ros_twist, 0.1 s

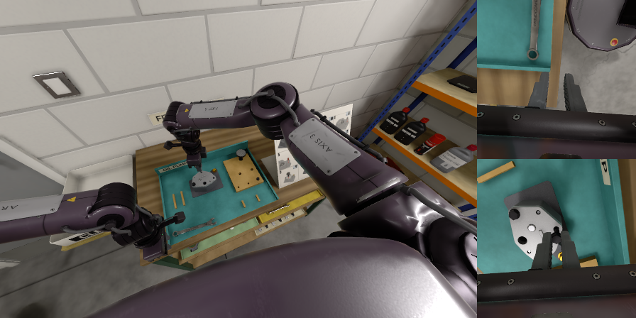R 557 30 913, 0 0 -100, 99 -17 0, 11. L 292 180 897, 0 0 -100, -100 -9 0, 20. Base. Camera 128 -19 1489, 58 -18 -79, -29 -96 0

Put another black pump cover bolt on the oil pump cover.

right_twist: {linear: {x: -0.009, y: 0.002, z: -0.009}, angular: {x: 0.00, y: 0.00, z: 0.00}}
right_gripper: {position: 0.000}
left_twist: {linear: {x: 0.000, y: 0.000, z: 0.000}, angular: {x: 0.00, y: 0.00, z: 0.00}}
left_gripper: {position: 0.020}
cmd_vel: {linear: {x: 0.000, y: 0.000}, angular: {z: 0.00}}
